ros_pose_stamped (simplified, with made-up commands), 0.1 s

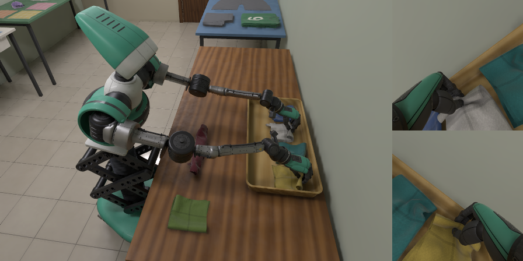R 830 -142 811, 24 0 -97, 97 1 24, 0, tips 15 40 123, 21 55 125, 4 55 125, -13 50 122, -27 53 109. L 827 152 808, 23 0 -97, -97 -1 -23, 0, tips 14 -36 125, 22 -49 125, 4 -49 127, -12 -47 121, -28 -49 110. Base. Camera 550 -888 1680, -15 74 -66, 99 16 -3
right_pose: {position: {x: 0.8300, y: -0.1419, z: 0.8107}, orientation: {x: 0.697, y: 0.707, z: 0.084, w: 0.087}}
right_gripper: {position: 0.0000}
right_thumb: {thumb_x: 0.0155, thumb_y: 0.0404, thumb_z: 0.1231}
right_index: {index_x: 0.0214, index_y: 0.0551, index_z: 0.1251}
right_middle: {middle_x: 0.0036, middle_y: 0.0551, middle_z: 0.1254}
right_ring: {ring_x: -0.0125, ring_y: 0.0504, ring_z: 0.1220}
right_little: {little_x: -0.0271, little_y: 0.0525, little_z: 0.1094}
left_pose: {position: {x: 0.8271, y: 0.1521, z: 0.8079}, orientation: {x: -0.706, y: 0.698, z: -0.082, w: 0.083}}
left_gripper: {position: 0.0000}
left_thumb: {thumb_x: 0.0138, thumb_y: -0.0361, thumb_z: 0.1252}
left_index: {index_x: 0.0223, index_y: -0.0489, index_z: 0.1252}
left_middle: {middle_x: 0.0041, middle_y: -0.0492, middle_z: 0.1266}
left_ring: {ring_x: -0.0122, ring_y: -0.0470, ring_z: 0.1211}
left_little: {little_x: -0.0276, little_y: -0.0488, little_z: 0.1095}
base: {forward: 0.0000, left: 0.0000, turn_left: 0.000}

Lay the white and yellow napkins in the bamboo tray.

right_pose: {position: {x: 0.8336, y: -0.1417, z: 0.8098}, orientation: {x: 0.696, y: 0.706, z: 0.092, w: 0.092}}
right_thumb: {thumb_x: 0.0155, thumb_y: 0.0409, thumb_z: 0.1232}
right_index: {index_x: 0.0209, index_y: 0.0541, index_z: 0.1246}
right_middle: {middle_x: 0.0036, middle_y: 0.0556, middle_z: 0.1249}
right_ring: {ring_x: -0.0125, ring_y: 0.0544, ring_z: 0.1220}
right_little: {little_x: -0.0281, little_y: 0.0560, little_z: 0.1094}
left_pose: {position: {x: 0.8314, y: 0.1526, z: 0.8074}, orientation: {x: -0.706, y: 0.697, z: -0.090, w: 0.089}}
left_gripper: {position: 0.0005}
left_thumb: {thumb_x: 0.0153, thumb_y: -0.0446, thumb_z: 0.1227}
left_index: {index_x: 0.0208, index_y: -0.0479, index_z: 0.1242}
left_middle: {middle_x: 0.0041, middle_y: -0.0487, middle_z: 0.1246}
left_ring: {ring_x: -0.0122, ring_y: -0.0500, ring_z: 0.1221}
left_little: {little_x: -0.0281, little_y: -0.0528, little_z: 0.1095}
